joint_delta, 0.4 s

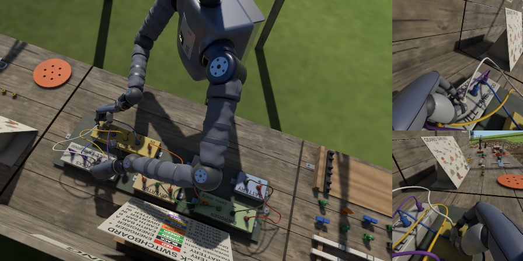R joints 29 10 -70 90 -24 -73 130, 532 59 75, 47 49 -73, 76 -65 6, 1, tips 15 37 123, 16 59 126, 6 45 63, -10 43 56, -21 42 51. L joints 49 56 -85 92 0 -17 131, 583 218 81, 24 -65 -72, -94 -33 -2, 0, tips 20 -37 124, 16 -58 126, 7 -45 63, -10 -42 56, -22 -42 51. Torso joints 854. Base. Camera 379 626 1081, -23 -37 -90, -93 36 9

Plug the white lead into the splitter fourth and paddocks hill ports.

R500500499498503500499499t504534482i508461478m500500500r500500500l500500500 L456494545505443484509499t501463480i508538477m500500500r500500500l500500500 T499 B500500500
